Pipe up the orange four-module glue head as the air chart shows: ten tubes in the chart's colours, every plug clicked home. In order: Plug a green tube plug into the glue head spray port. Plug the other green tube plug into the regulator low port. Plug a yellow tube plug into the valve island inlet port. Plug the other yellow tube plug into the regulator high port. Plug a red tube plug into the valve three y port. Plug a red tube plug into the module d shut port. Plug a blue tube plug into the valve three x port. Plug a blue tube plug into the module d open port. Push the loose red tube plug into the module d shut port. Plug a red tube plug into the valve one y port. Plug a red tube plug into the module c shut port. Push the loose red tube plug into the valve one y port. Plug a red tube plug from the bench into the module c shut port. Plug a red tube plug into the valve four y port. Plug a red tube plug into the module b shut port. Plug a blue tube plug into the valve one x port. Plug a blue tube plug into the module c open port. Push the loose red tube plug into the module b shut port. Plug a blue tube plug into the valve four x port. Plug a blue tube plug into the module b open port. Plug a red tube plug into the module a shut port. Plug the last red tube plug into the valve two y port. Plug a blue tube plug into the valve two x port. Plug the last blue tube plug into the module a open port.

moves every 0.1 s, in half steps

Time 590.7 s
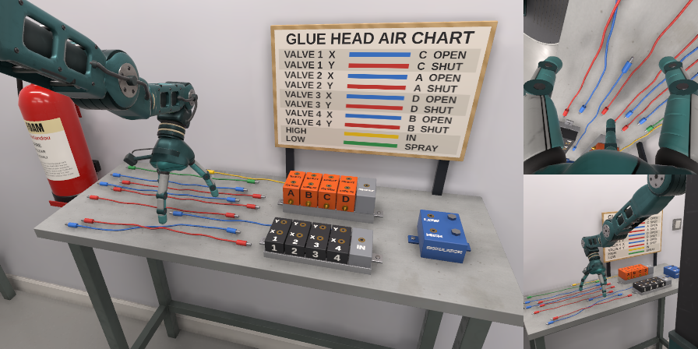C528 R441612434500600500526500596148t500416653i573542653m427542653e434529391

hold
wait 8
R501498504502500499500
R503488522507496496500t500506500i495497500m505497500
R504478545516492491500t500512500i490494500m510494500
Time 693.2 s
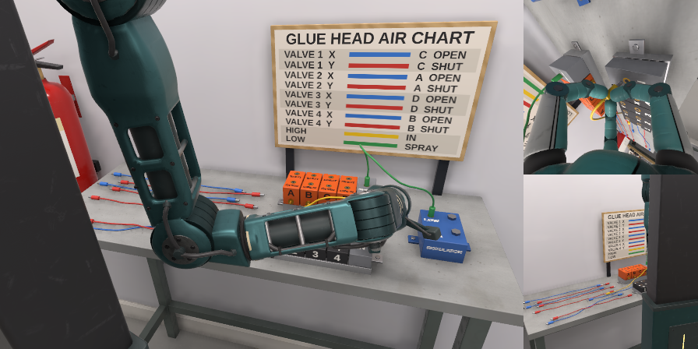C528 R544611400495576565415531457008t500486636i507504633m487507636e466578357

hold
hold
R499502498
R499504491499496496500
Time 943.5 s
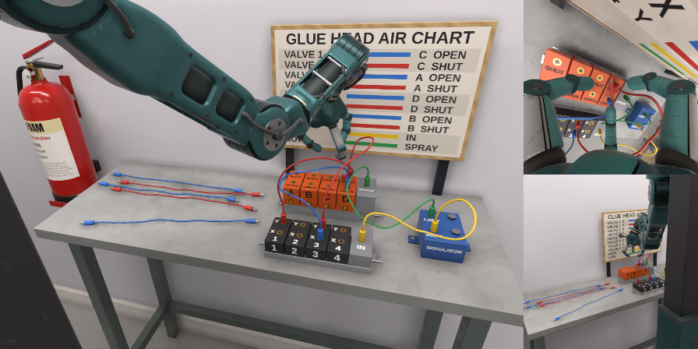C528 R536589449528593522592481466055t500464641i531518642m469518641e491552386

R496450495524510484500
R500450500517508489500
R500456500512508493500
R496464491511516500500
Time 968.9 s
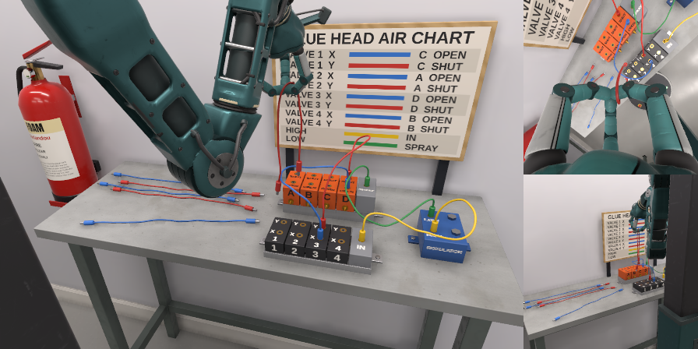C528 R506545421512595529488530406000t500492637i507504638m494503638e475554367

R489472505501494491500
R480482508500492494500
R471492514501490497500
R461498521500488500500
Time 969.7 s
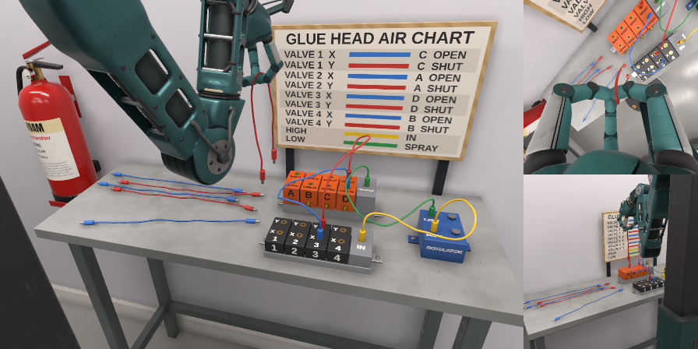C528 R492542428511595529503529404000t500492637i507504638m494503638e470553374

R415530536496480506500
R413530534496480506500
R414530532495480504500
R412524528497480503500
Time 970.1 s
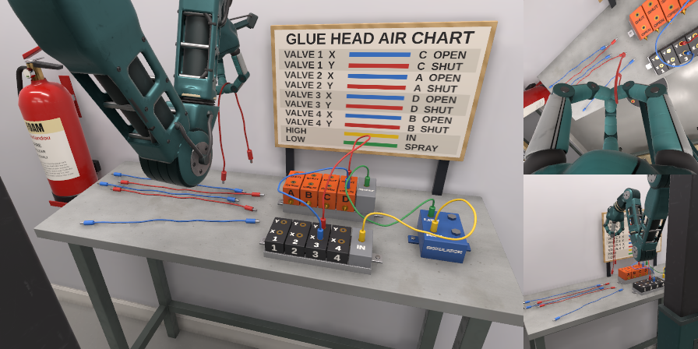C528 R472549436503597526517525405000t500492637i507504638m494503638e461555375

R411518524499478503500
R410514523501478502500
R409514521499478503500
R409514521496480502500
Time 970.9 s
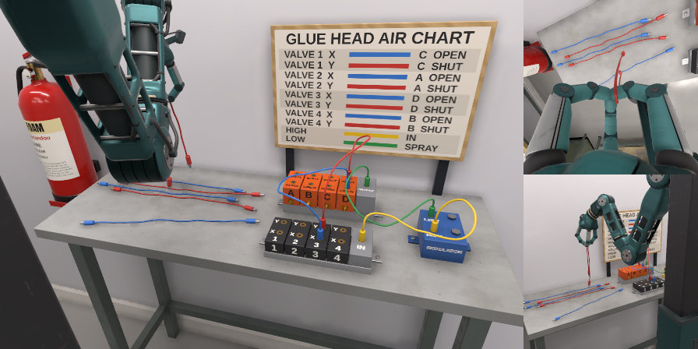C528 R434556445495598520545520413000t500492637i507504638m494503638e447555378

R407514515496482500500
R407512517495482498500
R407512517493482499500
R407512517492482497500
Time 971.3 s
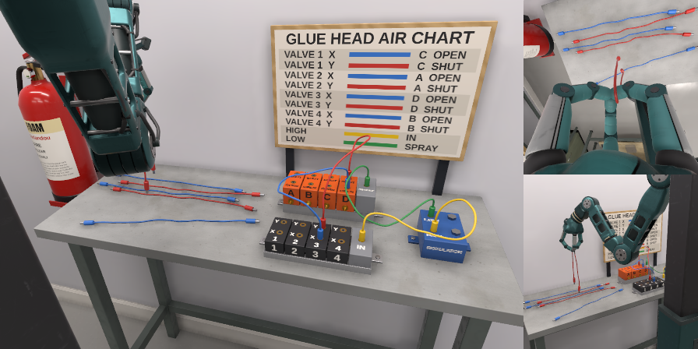C528 R417558448494599516555516418000t500492637i507504638m494503638e439553381

R409512516492484497500
R414512517494486496500
R419512519495488498500
R428510515497490497500
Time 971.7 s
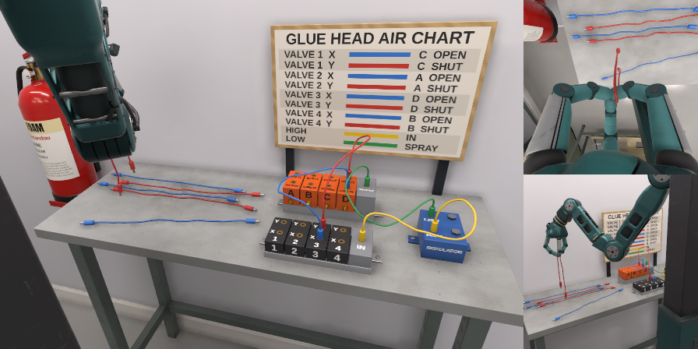C528 R396562452496600509565509425000t500492637i507504638m494503638e430548387

R440508512499492498500
R454508509500494500500
R464506507
R476506504503498501500
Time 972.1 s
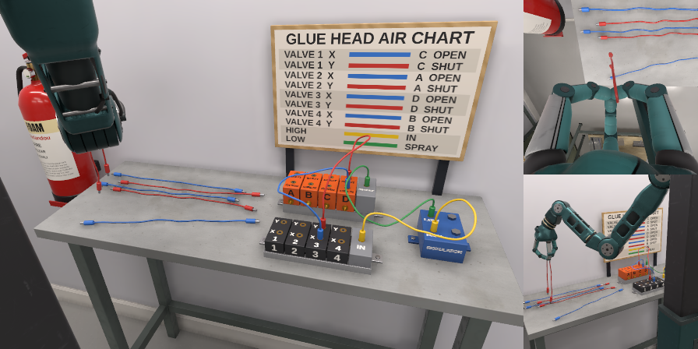C528 R386563454497600508569508428000t500492637i507504638m494503638e424545389

R486506502503498503500
R494504500
R497502499
hold
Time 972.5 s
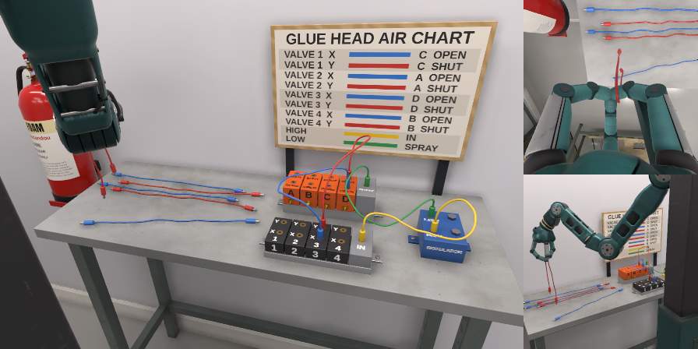C528 R384564454495599509569510429000t500492637i507504638m494503638e424546388

hold
hold
hold
hold
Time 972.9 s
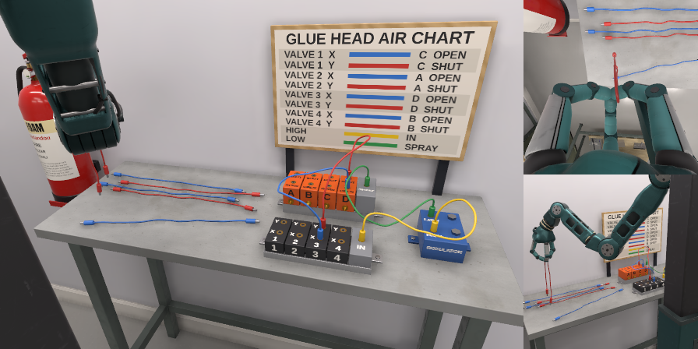C528 R384564454495599509569510429000t500492637i507504638m494503638e424546388

hold
hold
hold
hold
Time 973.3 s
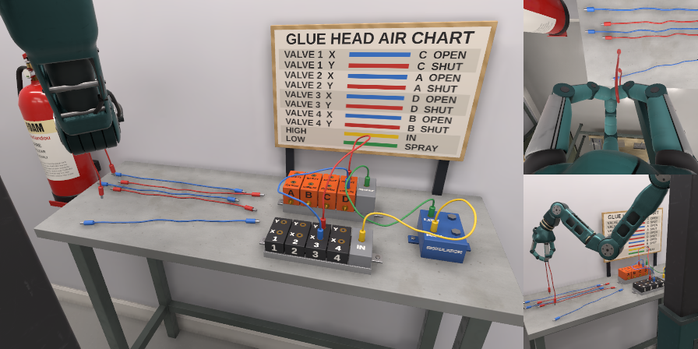C528 R384564454495599509569510429000t500492637i507504638m494503638e424546388

hold
hold
hold
hold
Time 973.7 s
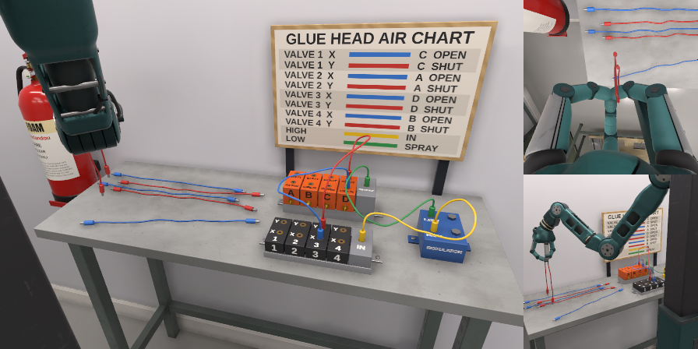C528 R384564454495599509569510429000t500492637i507504638m494503638e424546388

R500512494
R497526488499500498500
R498538484
R498544484499502498500
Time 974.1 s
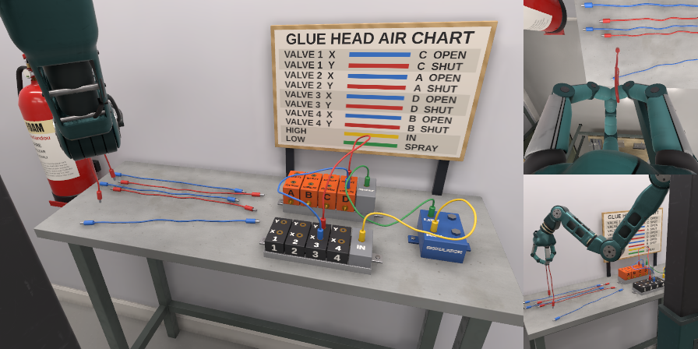C528 R383569452496600509569509429000t500492637i507504638m494503638e425548385

R503548486
R510548492
R519546503499500498500
R525544513
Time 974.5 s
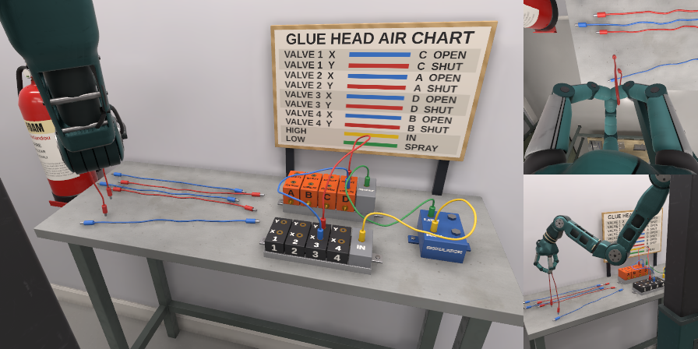C528 R385579451497600508569508428000t500492637i507504638m494503638e427551381

R534542518499502498500
R540544518
R543546510
R547550498499500498500
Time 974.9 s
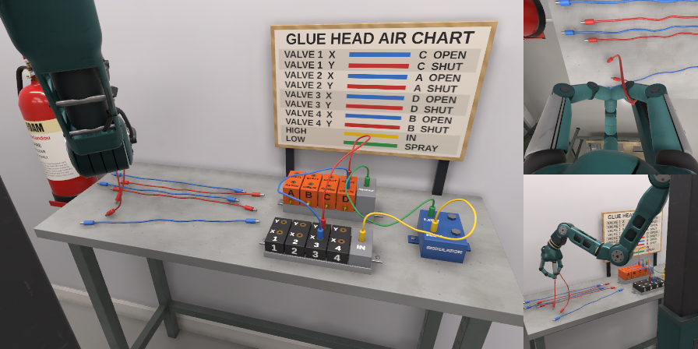C528 R393588454498600508568507427000t500492637i507504638m494503638e431553379

R554554490
R559558486
R563562485499502498500
R564564486
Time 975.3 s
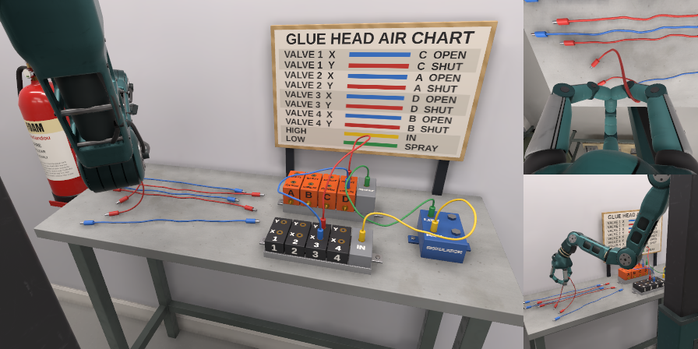C528 R405600452499600507568506427000t500492637i506504638m494503638e438556373

R566564487
R566564486499500498500
R561562485
R559560486
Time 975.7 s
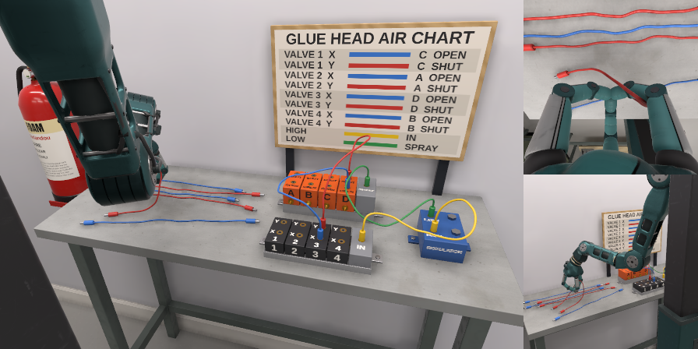C528 R418613449500600506568504427000t500492637i506504638m494503638e443559367

R554556488499502498500
R547552489
R537550491
R527550491499500498500
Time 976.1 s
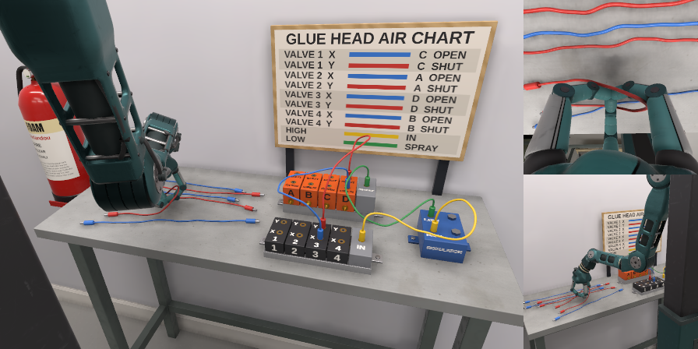C528 R428625447501600506567504426000t500492637i506504638m494503638e446560365

R515532494t500500498i498499496m503498496
R506512498t500491499i507504498m493504498
Rt500485501i513507499m487508498
Rt500486502i513507500m486508499
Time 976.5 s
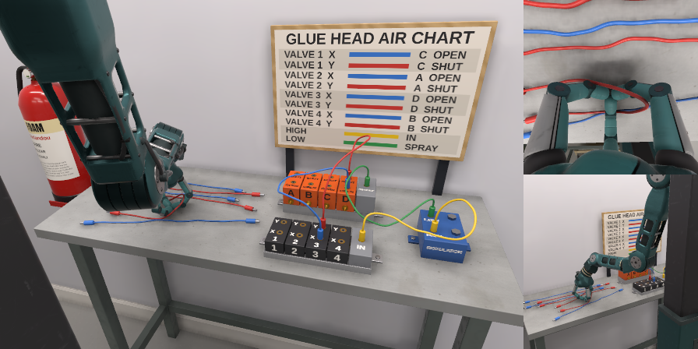C528 R430629446501600505567503426010t500485636i511506636m490506636e446560365

Rt500492501
Rt500497499
hold
hold
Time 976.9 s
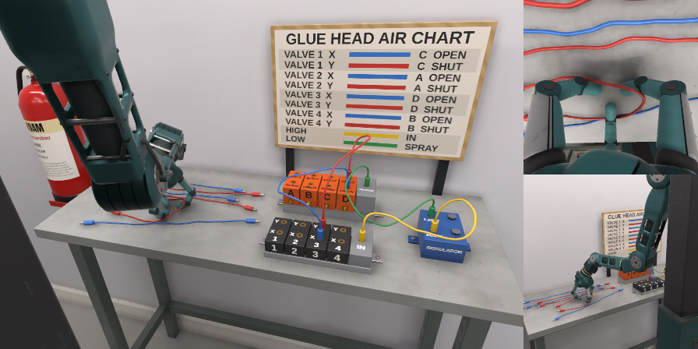C528 R430629446502600505567503426030t500477636i520512636m480512636e446560365

hold
R500496500t500497500i502501500m498501500
R500486500t500492500i507504500m493504500
R500476500t500497500i502501500m498501500
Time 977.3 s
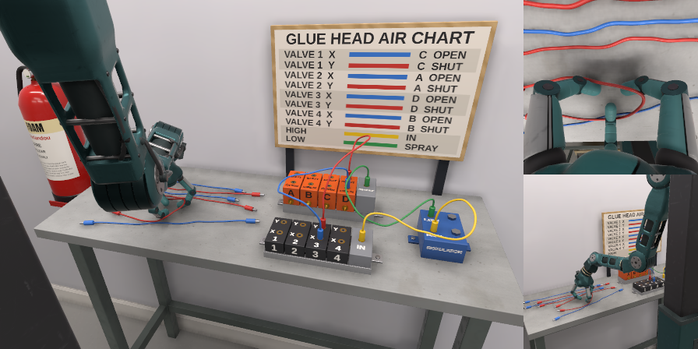C528 R430628446502600505567503426035t500474636i522513636m478513636e446560365

R500480500t500494500i505503500m495503500
Rt500493505i508505507m492505507
Rt500488512i511507513m487508515
Rt500487515i511507514m491505513
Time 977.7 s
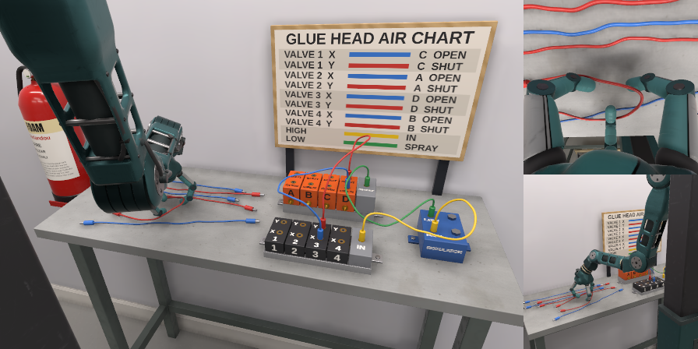C528 R430625446502600505567503426055t500465641i531518643m469518643e446560364

Ri507504510m493504510
hold
hold
Rt500488502i498499498m502499498
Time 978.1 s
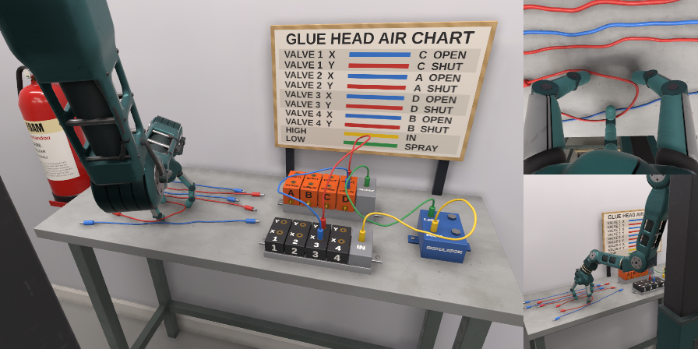C528 R430625446502600505567503426071t500456653i538522653m462522653e446560364

Rt500482500i486492486m514492486
R500494500t500501499i493496493m507496493
R500466500t500509499i504503503m496503503
R500434500i508504507
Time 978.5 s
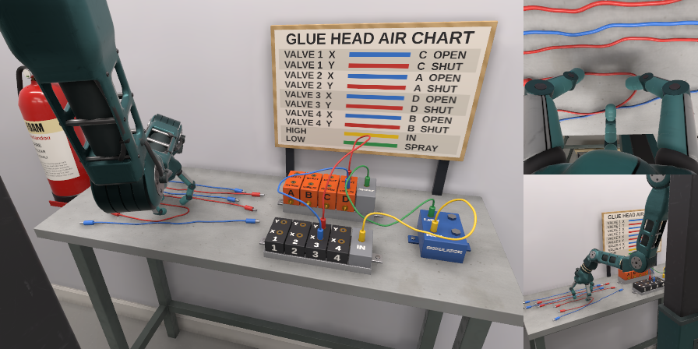C528 R430623446502600505567503426063t500451653i531518646m469518646e446560364

R500416500
R499420498i503502502
R500450500
hold
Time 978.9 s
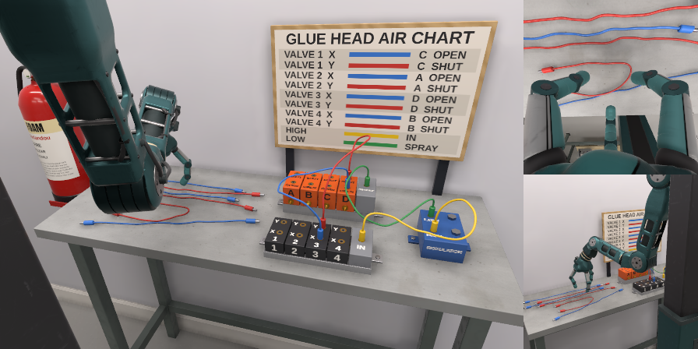C528 R430608446502600506567503426071t500456653i538522652m462522652e446560364

hold
hold
R497488499506486498500
R495476498510470494500
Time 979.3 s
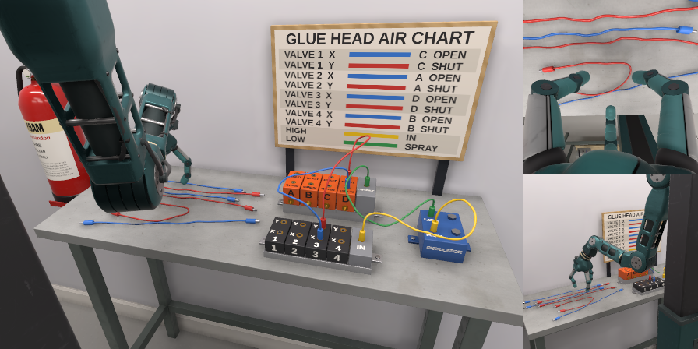C528 R430607446502600507570503428072t500456653i539522652m462522652e446560364

R490470496515452489500
R482472494518438486500
R476474495520430485500
R472476495521428487500t500503496i497498496m503499496
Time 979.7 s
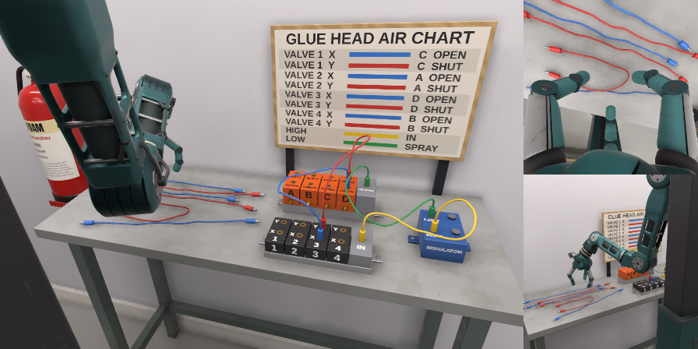C528 R426601445506598521593503463072t500456653i539522652m462522652e446560362

R467480494519428488500t500507491i492496489m507496489
R465486493518428486500t500511486i489494485m510494485
R463492494518428486500t500511487i490494488m510494488
R460496493517428489500t500510492i491495494m509495494
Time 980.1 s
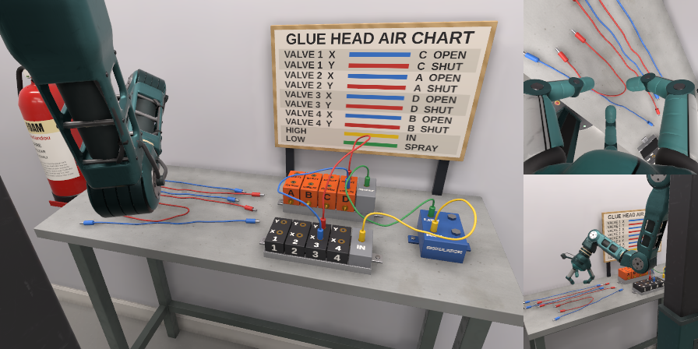C528 R419598444500593536599495514048t500467640i528516638m472516638e445560362

R460502493515426489500i491495498m509495498
R460508493515426489500i495497499m505497499
R461516495515426489500t500502500i495497500m505497500
R461522495514426492500t500505500i497498500m503498500
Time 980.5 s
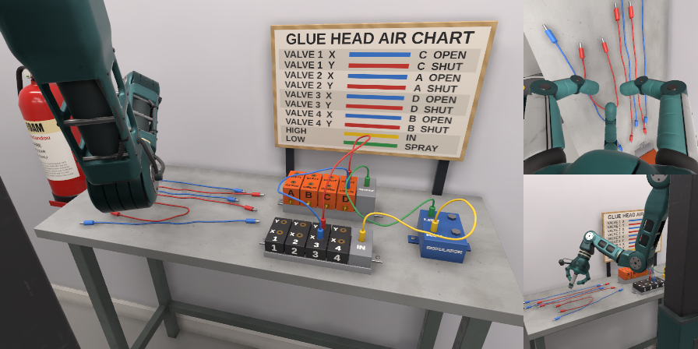C528 R410599443486589543578483561033t500473637i520512636m480512636e444560365

R461530495512426493500t500504500i499500500m501500500
R464540496512426493500t500506497i495497496m506497496
R464550498510426494500t500501500i499499500m501499500
R466558501507426495500t500502499i496498498m504498498
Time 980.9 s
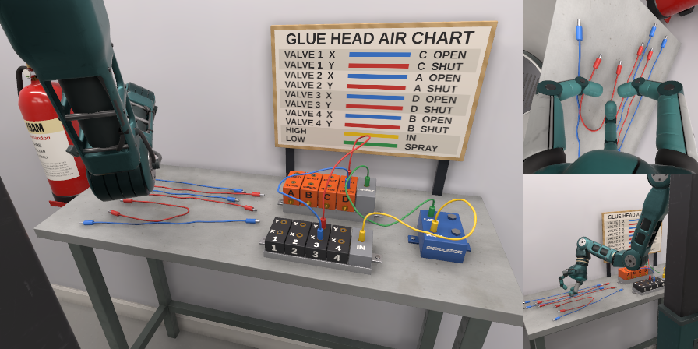C528 R402607442468587538535473590023t500479635i516509635m484509635e441558371

R470564506503428497500t500507496i490494494m510494494
R475566508499434498500t500501500i499499500m501499500
R483554505493458499500t500500502i503502503m497502503
R490536502490482498500t500497503
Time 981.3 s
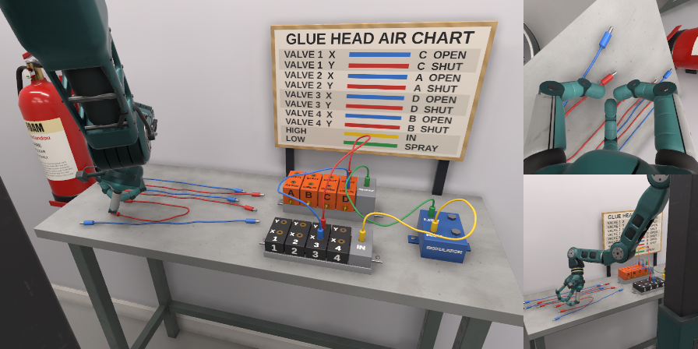C528 R396620443456587521493473596016t500481635i513508634m487508634e437551385

R496516500
R499504498
hold
hold
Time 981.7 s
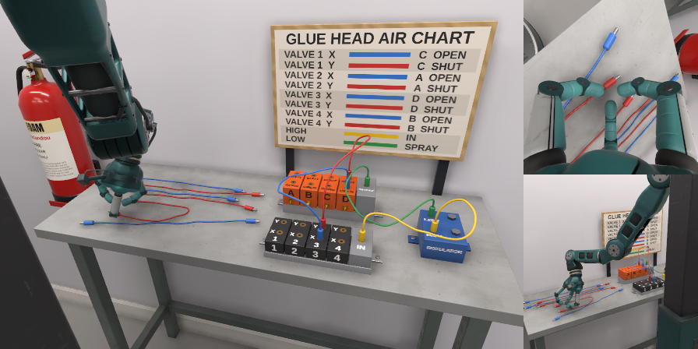C528 R396622442456588518491476597023t500480636i517510637m483510637e436549388

R496514500498504501500t500501500i499500499m501499499
R490528502499506503500t500503499i496498498m504498498
R487532505t500502500i499499500m501499500
R487524505t500502499i498499499m502499499
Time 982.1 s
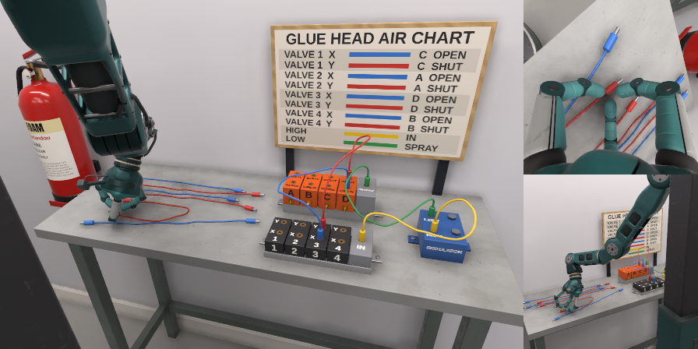C528 R394627443456588519494476597018t500482636i515509636m485509636e435547390

R492518501t500500501i501501501m499501501
R496516502t500502501i498499501m502499501
R500514500t500504501i496498501m504498501
R498514501
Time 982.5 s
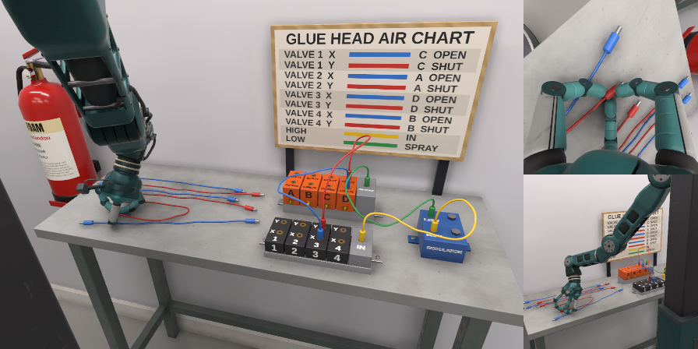C528 R393629443456588519494476597016t500483636i514508637m486508636e434545393

Rt500505500i495497500m504498500
Rt500502500m500500499
Rt500499500
Ri495497500
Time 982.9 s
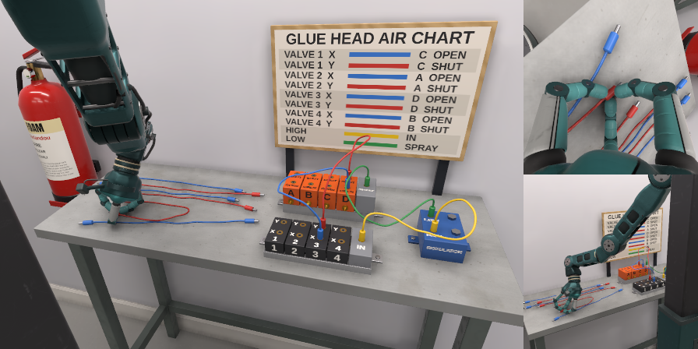C528 R393629443455587519494476597013t500485636i513507636m487508636e433544393

hold
hold
Ri500500501
Rt500502500i497498499m503499499
Rt500504498i495497497m505497497
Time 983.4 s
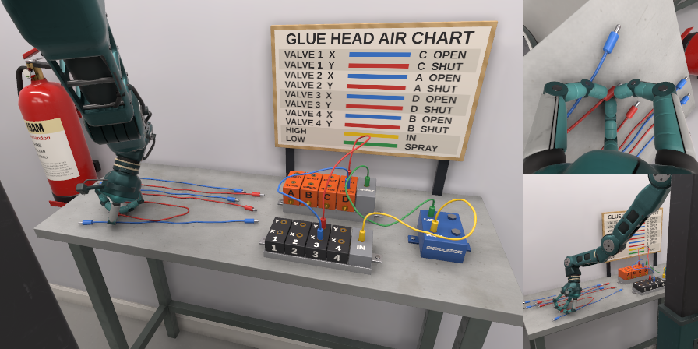C528 R393629443455587519494476597012t500485636i512507635m487507636e433544394

R503514497i494496497m506497497
Rm506497496
Rt500504498
hold
hold
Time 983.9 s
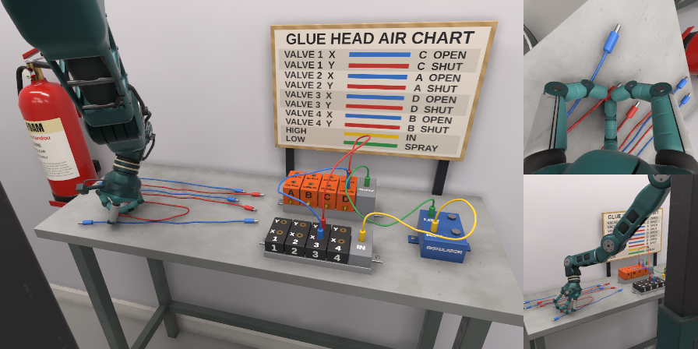C528 R393629444456588519494476597009t500486636i508505633m487507636e433544393

R503500497
R503490497500500500500
R502484499508500503500
R504478498518500506500i499500501m505497497
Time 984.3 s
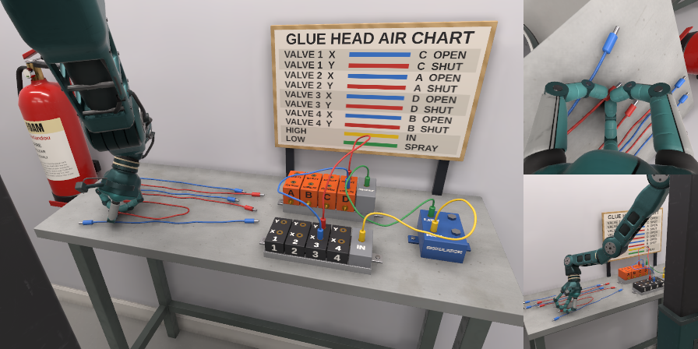C528 R393627444456587521494474596008t500486636i507504632m487507636e434547390

R508466494528496504500i500500501
R514450492537490500500t500503498
R528440488547480487500
R541436485554470473500t500504498
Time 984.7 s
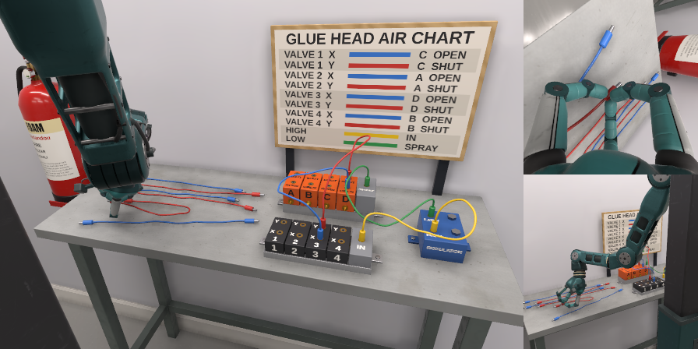C528 R396618442455581538487452586008t500486636i507504633m487507636e439557373

R561434481555466460500i499499500m506497496
R579438478550464453500
R596446475543468447500t500504497
R604456474535472444500
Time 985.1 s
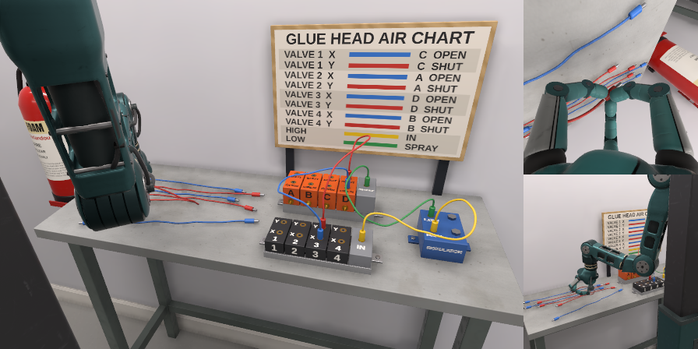C528 R412605438467576556450436558007t500486636i507504633m487507636e443562355

R609466472526474443500
R609472472521476441500
R612480473515480442500
R612484473510482442500
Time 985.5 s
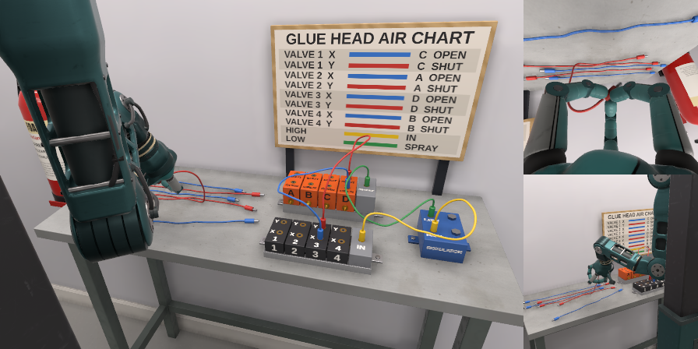C528 R435599433487576564419455538007t500486636i507504633m487507636e448563341

R614490472506484441500
R614494472501484439500
R614500472496486439500
R612504473492486438500
